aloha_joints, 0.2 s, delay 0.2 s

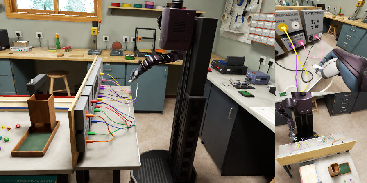R joints -41 26 -12 132 -20 -58 110, 271 -194 129, 41 41 -82, 50 -85 -18, 1, tips 16 31 104, 13 51 105, 6 38 54, -9 36 48, -19 35 44. Torso joints 831. Base. Camera 354 1198 611, -9 -92 -38, -100 7 6
[-0.718, 0.461, -0.208, 2.307, -0.354, -1.006, 1.920, 0.02, 0.016, 0.031, 0.104, 0.013, 0.051, 0.105, 0.006, 0.038, 0.054, -0.009, 0.036, 0.048, -0.019, 0.035, 0.044, 0.831, 0.000, 0.000, 0.000]

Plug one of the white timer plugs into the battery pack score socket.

[-0.715, 0.455, -0.214, 2.310, -0.361, -1.012, 1.917, 0.00, 0.016, 0.037, 0.102, 0.014, 0.045, 0.103, 0.005, 0.038, 0.054, -0.009, 0.036, 0.048, -0.018, 0.035, 0.043, 0.831, 0.000, -0.087, -0.001]
